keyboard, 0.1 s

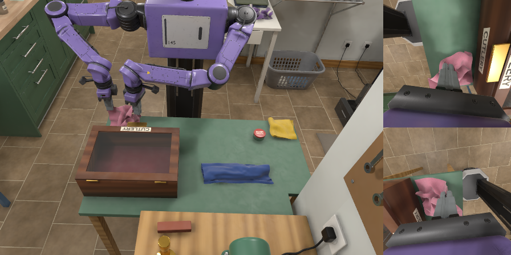R -329 822 872, 0 100 0, -6 0 100, 3. L -204 823 850, 0 100 -1, -29 -1 -96, 2. Base. Camera 931, 3 73 68, 100 -4 0

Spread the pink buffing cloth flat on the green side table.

R> d1 r3 s1 L> d3 r3 q1 x1
